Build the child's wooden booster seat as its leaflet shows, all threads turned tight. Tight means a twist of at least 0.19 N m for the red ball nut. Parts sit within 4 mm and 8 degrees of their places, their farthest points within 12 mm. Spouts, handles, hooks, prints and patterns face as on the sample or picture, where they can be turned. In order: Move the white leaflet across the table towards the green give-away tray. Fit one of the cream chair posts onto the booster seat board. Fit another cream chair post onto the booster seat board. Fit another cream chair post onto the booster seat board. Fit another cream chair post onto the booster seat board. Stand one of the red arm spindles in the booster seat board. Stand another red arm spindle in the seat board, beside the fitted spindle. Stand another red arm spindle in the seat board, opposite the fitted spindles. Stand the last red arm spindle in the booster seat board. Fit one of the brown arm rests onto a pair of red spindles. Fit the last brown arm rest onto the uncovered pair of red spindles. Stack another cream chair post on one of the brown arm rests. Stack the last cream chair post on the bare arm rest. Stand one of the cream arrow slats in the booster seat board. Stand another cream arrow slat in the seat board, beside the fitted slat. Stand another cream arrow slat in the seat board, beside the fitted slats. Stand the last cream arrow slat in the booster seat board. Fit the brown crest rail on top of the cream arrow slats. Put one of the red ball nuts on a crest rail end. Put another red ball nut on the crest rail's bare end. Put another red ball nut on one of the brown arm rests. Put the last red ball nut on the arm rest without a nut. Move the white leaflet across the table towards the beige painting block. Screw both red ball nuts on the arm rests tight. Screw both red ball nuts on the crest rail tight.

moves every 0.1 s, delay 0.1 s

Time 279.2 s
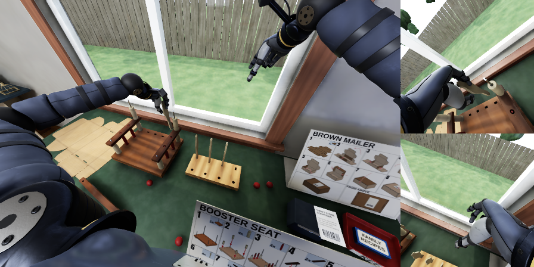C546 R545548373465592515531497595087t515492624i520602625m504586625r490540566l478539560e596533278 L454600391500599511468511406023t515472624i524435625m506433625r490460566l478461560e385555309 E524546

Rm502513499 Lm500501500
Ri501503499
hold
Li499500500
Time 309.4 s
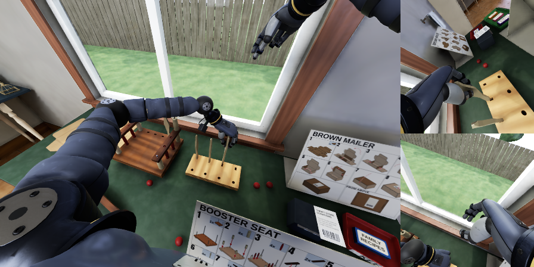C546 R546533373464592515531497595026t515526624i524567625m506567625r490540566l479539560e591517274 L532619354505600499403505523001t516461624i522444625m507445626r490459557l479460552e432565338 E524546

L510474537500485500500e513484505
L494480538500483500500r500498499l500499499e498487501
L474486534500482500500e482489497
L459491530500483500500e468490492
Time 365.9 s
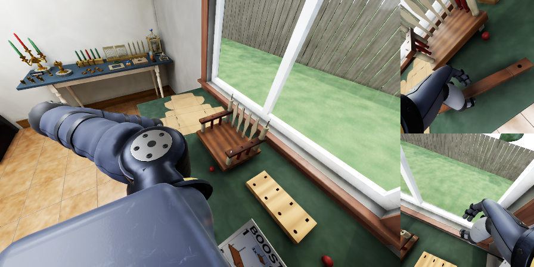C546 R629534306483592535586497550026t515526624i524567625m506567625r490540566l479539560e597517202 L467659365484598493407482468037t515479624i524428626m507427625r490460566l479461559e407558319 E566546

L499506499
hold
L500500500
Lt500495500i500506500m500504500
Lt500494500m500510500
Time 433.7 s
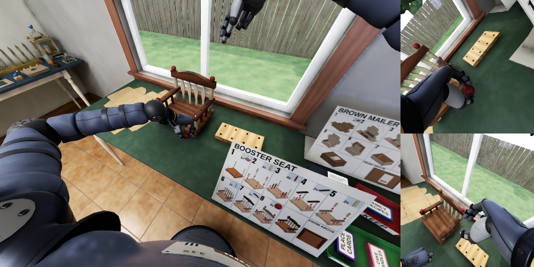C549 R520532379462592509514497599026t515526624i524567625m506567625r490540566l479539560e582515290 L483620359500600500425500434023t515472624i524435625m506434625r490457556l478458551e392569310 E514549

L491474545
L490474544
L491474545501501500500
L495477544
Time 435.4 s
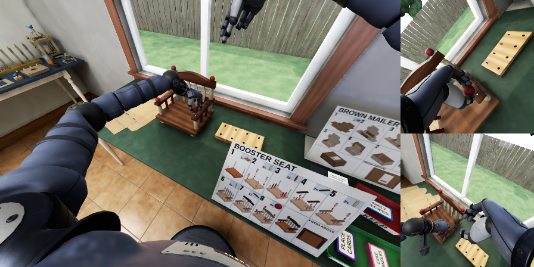C549 R520532379462592508514497599026t515526624i524567625m506567625r490540566l479539560e582515290 L494617394500600500424501436023t515472625i524435625m506434625r490457556l478458551e416570325 E514549

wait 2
L499504499499500500500
L499509498
L500510498500500501500
L500509498500500501500
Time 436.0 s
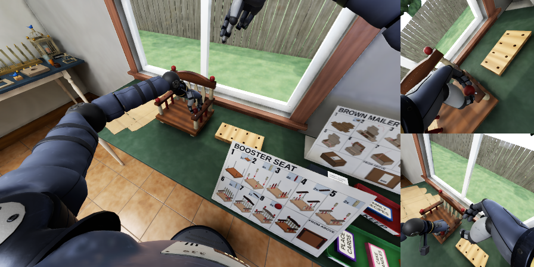C549 R520532379462592508514497599026t515526624i524567625m506567625r490540566l479539560e582515290 L493619393500600499424500436023t515472625i524435625m506434625r490457556l478458551e416571325 E514549

L500508499
L500508500
L500507500
L500506500
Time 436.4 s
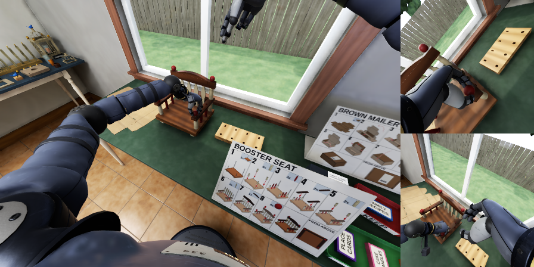C549 R520532379462592508514497599026t515526624i524567625m506567625r490540566l479539560e582515290 L493623393499600499424499435023t515472625i524435625m506434625r490457556l478458551e416572325 E514549

hold
L500501499
hold
hold
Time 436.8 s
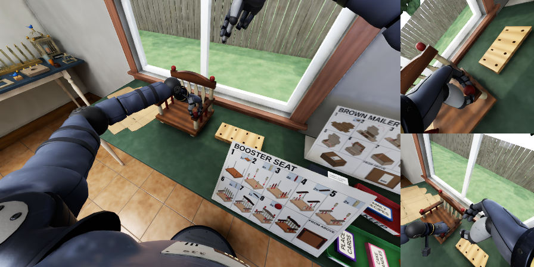C549 R520532379462592508514497599026t515526624i524567625m506567625r490540566l479539560e582515290 L494625393499600499424499435023t514472625i524434625m506433626r490457556l478458551e417573324 E514549

L500500500500508500500
L500500500500517500500t502490497i499507498m500506498
L500500500500526500500t502492498i499506498
L500500499500533500500
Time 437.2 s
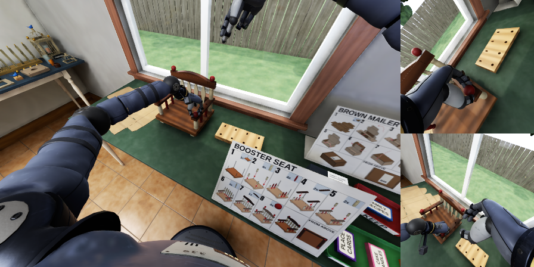C549 R520532379462592509514497599026t515526624i524567625m506567625r490540566l479539560e582515290 L493625393499600499413499450023t515471624i524434625m506433625r490457556l478458551e418573325 E514549

L500500499500530499500t501491498
L500500499500521499500t501492498i499505498m500504498
L500499499500511500500t500497500i500501500m500501500
Lt500501500i500499500m500499500
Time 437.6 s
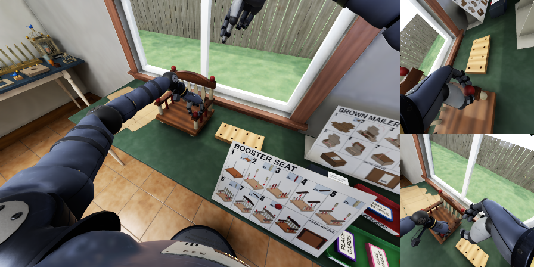C549 R520532379462592508514497599026t515526624i524567625m506567625r490540566l479539560e582515290 L493625393499600499401499487024t515472624i524434625m506433625r490457556l478458551e427574327 E514549

Lt501502500i500498500m500498500
L500500500500500500500t501503500i500496500m500497500
Lt501504500i500495500m500496500
Lt500505500m500495500r500502504l500502504
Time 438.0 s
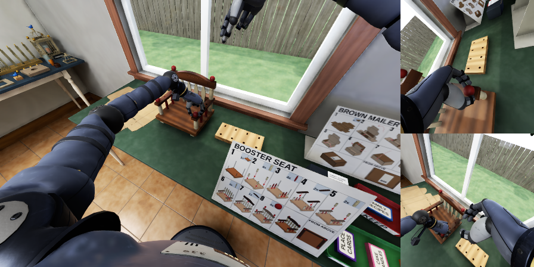C549 R520532379462592508514497599026t515526624i524567625m506567625r490540566l479539560e582515290 L494625393499600499401499487029t515475625i524431625m506430626r490457556l478458551e427574327 E514549

Li500497500m500497500r500501504l500501503
Lr500502507l501502506
Lr500500504l501500503
Lr500500504l500500503
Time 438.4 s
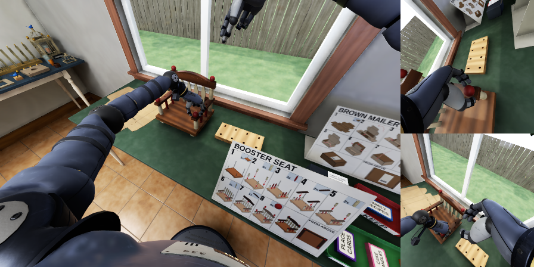C549 R520532379462592508514497599026t515526624i524567625m506567625r490540566l479539560e582515290 L494625393499600499401499487037t515479625i524427625m506427626r490459562l478460556e427574327 E514549

Lm501500500r500500502l500500502
Lr500500502
hold
Lr500501501l501500501
R501500498t500499500i500502500m500501500 L500498499r500501501
R507503492499501501500 L500489499e496491501
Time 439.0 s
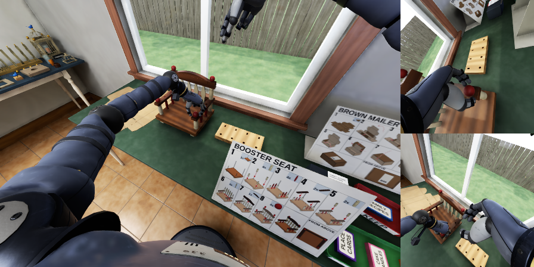C549 R520532379462592508514497599026t515526624i524567625m506567625r490540566l479539560e582515290 L494624393499600499401499487037t515479625i524427625m507427626r490459565l479460559e427574327 E514549

R516505484499502502500 L500480499t500496500i500504500m500505500r500500501l500501501
R526509474498503502500 L503475493497497500500t500496499i500501500m500502499
R533512467497503503500 L506475485494492500500t500491499i500503500m499504499r500500498l500500499
R537513463497503504500e547507472 L508484478491489500500t500499500i500501500m500501500r500501500l501500500
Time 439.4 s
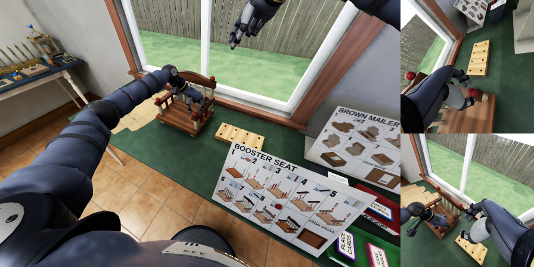C549 R528535370460591508518499598028t515525624i524569625m506568625r490540566l479539560e592516285 L494616391500600496401499483031t515476624i524429625m507430625r490460566l479461560e425570328 E514549

R538513461497504504500e546508467 L509495474489486499500t500496499i500503499m500504499r500500499l500500499
R537514461497504504500e542511466 L509500472489485499500t500502500i500502500m500501500r500500501l500500501
R537514462496504504500e538513465 L509500472488485499500t500496500m500501500
R537514462496504504500e535515463 L510500472488486499500t501492499i499503500m500502500r500499498l500499498
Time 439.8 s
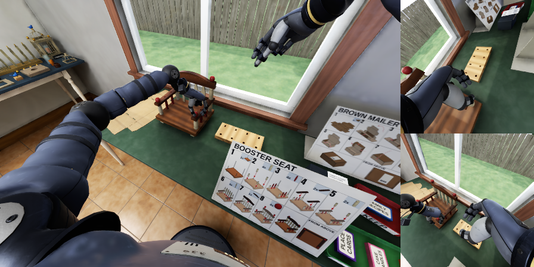C549 R546542352453588507525505597028t515525624i524569625m506568625r490540566l479539560e616522267 L499613377504598479408495461026t515473624i524432625m506432625r490460566l479461559e417570325 E514549

R538514461496503503500e532516461 L510501472488486499500t500502501i500500501m500499501r500500501l501500500
R538514461496503503500e530518458 L509500472488485499500i500499500r500500501l500500501
R537514462497504504500e526518456 L509499472488485499500l500500501
R537514462497504504500 L508500472489485499500
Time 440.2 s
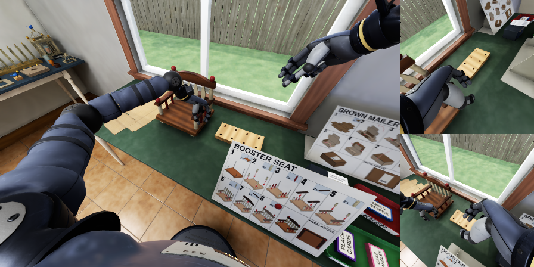C549 R561547336449586506529511595028t515525624i524569625m506568625r490540566l479539560e627528254 L503613366510593465417489445026t515473624i523432625m506432626r490460566l479461559e413570324 E514549

R537514462496504504500 L509501472488485499500
R537514461496504503500 L509501472488486499500
R537514462496504503500 L509500472488486500500
R537514462497503504500 L508500472488485500500
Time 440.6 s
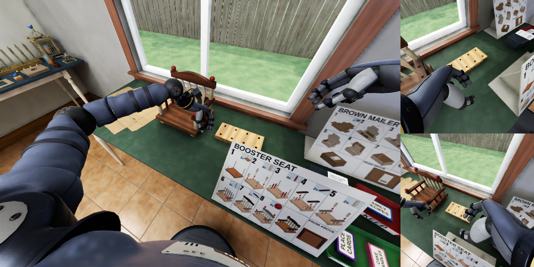C549 R579554317444583506536518592028t515525624i524569625m506568625r490540566l479539560e636540227 L507613351522585451433477430028t515474625i523432625m506431626r490460566l478460559e409571321 E514549

R537514462497503504500 L508501472488485499500
R537514461496504504500 L509501471489485499500
R537514461496504504500 L509501471489486499500
R537514462497504503500 L508501471488486499500e495500497
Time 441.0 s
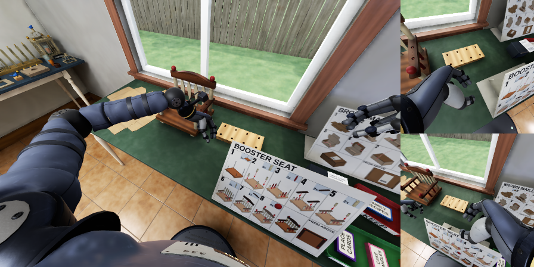C549 R593560302440580505539524589028t515525624i524569625m506568625r490540566l479539560e637548210 L511613340533577445448466422028t515474625i523432625m506431626r490460566l478460559e406572320 E514549

R537515462497504503500 L508501472488486499500
R537515462496504504500e486520461 L509504474489487500500
R537514462496504504500e486521468 L509508477491489500500
R537516463497504504500 L510511482495493500500
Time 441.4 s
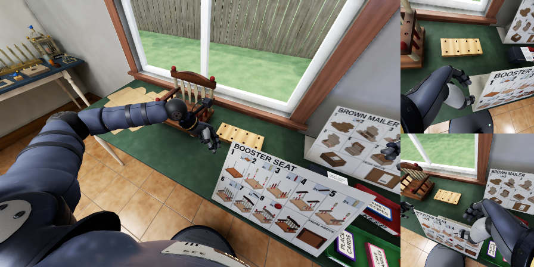C549 R612567283435576506544531585028t515525624i524569625m506568625r490540566l479539560e630559187 L516615327547566441465452419028t515474625i523432625m506431626r490460566l478460559e405574319 E514549

R536521464497504503500 L509512487
R532528468496504504500 L505507493
R526537473496504504500 L501502498
R518546481496505504500e486508482
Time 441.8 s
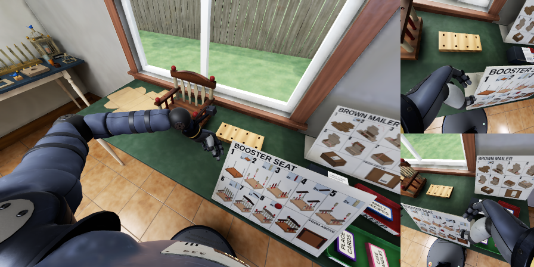C549 R624577270431572507546537581028t515525624i524569625m506568625r490540566l479539560e624563177 L518618323548565441467451419028t515474625i523432625m506431626r490460566l478460559e407576319 E514549

R511552489496505504500e489507487
R506554495496504504500e492504490
R502555498497504503500e495503495
R497552500497504503500e497503497
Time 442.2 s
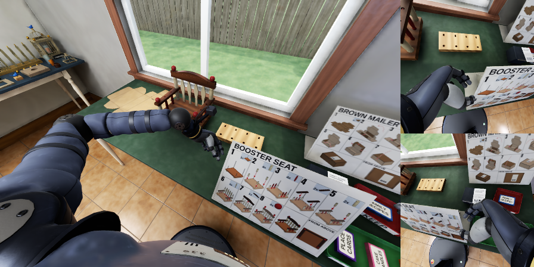C549 R628603265426567508549545575028t515525624i524569625m506568625r490540566l479539560e618567170 L518618323548565441467451419028t515474625i523432625m506431626r490460566l478460559e407576319 E514549

R493546501498504502500
R490533501499502501500
R488519501
R492509501
